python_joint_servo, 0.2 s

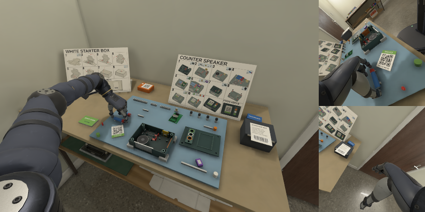R joints -11 130 22 114 104 -51 43, 500 -305 312, 0 0 -100, 100 0 0, 96, tips 15 -12 123, 21 106 124, 4 106 125, -13 107 122, -28 104 102. L joints 80 62 -98 38 136 -88 -111, 505 546 33, 0 0 -100, -15 99 0, 51, tips 15 -2 125, 15 -92 125, 6 -44 74, -10 -40 66, -21 -39 59. Torso joints 633. Base. Head 33 37. Camera 123 47 559, 67 43 -60, 54 -84 0
right.servo_j([-0.187, 2.263, 0.387, 1.997, 1.815, -0.898, 0.758])
right.gripper.move(0.096)
right.move_thumb(0.015, -0.012, 0.123)
right.move_index(0.021, 0.106, 0.124)
right.move_middle(0.004, 0.106, 0.125)
right.move_ring(-0.013, 0.107, 0.122)
right.move_little(-0.028, 0.104, 0.102)
left.servo_j([1.394, 1.083, -1.714, 0.667, 2.374, -1.537, -1.939])
left.gripper.move(0.051)
left.move_thumb(0.015, -0.002, 0.125)
left.move_index(0.015, -0.092, 0.125)
left.move_middle(0.006, -0.044, 0.074)
left.move_ring(-0.010, -0.040, 0.066)
left.move_little(-0.021, -0.039, 0.059)
torso.move(0.633)
base.move(0.000, 0.000, 0.000)
head.move(0.575, 0.645)

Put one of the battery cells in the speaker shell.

left.servo_j([1.395, 1.084, -1.714, 0.668, 2.373, -1.537, -1.939])
left.gripper.move(0.049)
left.move_thumb(0.015, -0.004, 0.125)
left.move_index(0.015, -0.089, 0.125)
left.move_ring(-0.011, -0.040, 0.066)
head.move(0.573, 0.645)
